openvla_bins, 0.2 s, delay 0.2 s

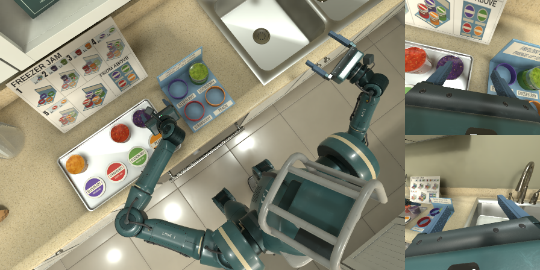R 391 -284 1005, -78 -61 16, 61 -79 -3, 110. L -184 -97 1158, -43 -46 78, 81 -58 10, 89. Base. Camera 1239, 0 -16 -99

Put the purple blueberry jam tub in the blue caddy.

128 128 128 128 128 128 255 119 136 127 127 128 128 207 128 128 128
